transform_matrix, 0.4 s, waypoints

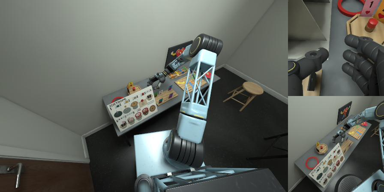R 678 18 154, -30 76 -58, 93 37 0, 26, tips 0 -26 176, 30 24 178, 0 23 178, -30 24 178. Camera 13 193 918, 59 -8 -81, -14 -99 0
matrix: -0.220 0.928 -0.301 0.678 0.539 0.373 0.755 0.018 0.813 0.004 -0.582 0.154; gripper: 0.026; thumb: 0.000 -0.026 0.176; index: 0.030 0.024 0.178; middle: 0.000 0.023 0.178; ring: -0.030 0.024 0.178

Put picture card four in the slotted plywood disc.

matrix: -0.221 0.931 -0.290 0.640 0.547 0.364 0.754 -0.037 0.808 0.008 -0.590 0.114; ring: -0.030 0.025 0.178
